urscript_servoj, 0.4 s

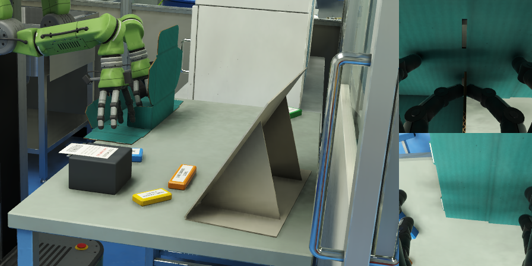R joints -2 -39 49 94 132 116 54, 385 -227 849, 17 -15 -97, 5 99 -14, 126, tips 18 -74 147, 18 74 147, -18 74 147, -18 -74 147. L joints -18 -32 28 106 144 101 75, 389 117 822, 32 -2 -95, 4 100 -1, 100, tips 19 59 146, 18 -57 145, -18 -7 142, -18 7 143. Torso joints 758. Base. Camera 932 -1877 1342, -18 94 -29, 98 20 6
servoj([-0.0307, -0.6790, 0.8558, 1.6395, 2.3117, 2.0219, 0.9392]) # right
rq_move(0) # right
set_thumb([0.018, -0.074, 0.147]) # right
set_index([0.018, 0.074, 0.147]) # right
set_middle([-0.018, 0.074, 0.147]) # right
set_ring([-0.018, -0.074, 0.147]) # right
servoj([-0.3165, -0.5578, 0.4933, 1.8442, 2.5165, 1.7607, 1.3037]) # left
rq_move(53) # left
set_thumb([0.019, 0.059, 0.146]) # left
set_index([0.018, -0.057, 0.145]) # left
set_middle([-0.018, -0.007, 0.142]) # left
set_ring([-0.018, 0.007, 0.143]) # left
set_torso([0.758])
set_base([0.000, 0.000, 0.0000])

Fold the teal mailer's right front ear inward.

servoj([-0.0261, -0.9084, 0.9993, 1.7081, 1.9915, 2.2514, 0.7559]) # right
set_thumb([0.019, -0.074, 0.147]) # right
set_ring([-0.018, -0.073, 0.147]) # right
servoj([-0.3219, -0.5466, 0.4714, 1.8225, 2.5215, 1.7199, 1.3293]) # left
set_thumb([0.018, 0.057, 0.146]) # left
set_index([0.018, -0.058, 0.146]) # left
set_middle([-0.018, -0.001, 0.140]) # left
set_ring([-0.018, 0.002, 0.140]) # left
set_torso([0.757])
